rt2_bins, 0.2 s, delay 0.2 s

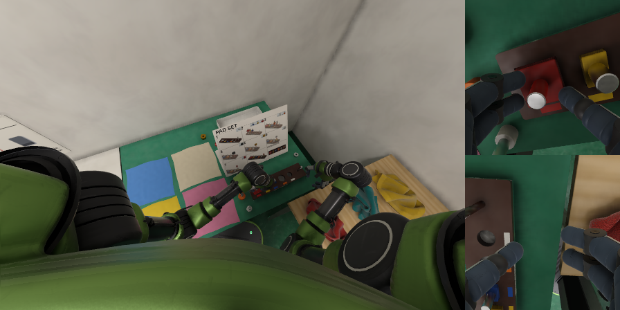R 404 -350 918, 0 0 -100, -76 -65 0, 34, tips 0 -26 145, 12 25 146, -12 25 146. L 341 -92 852, 1 11 -99, 14 -98 -11, 30, tips 0 23 145, 12 -23 147, -12 -24 147. Base. Head 8 62. Camera 96 8 1660, 47 7 -88, 14 -99 0

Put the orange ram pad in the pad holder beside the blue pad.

0 126 119 129 128 128 128 185 128 128 128 128 128 128 128 128 128 128 128 137 128 128 128 195 128 128 128 128 128 128 128 128 128 128 128 128 128 128
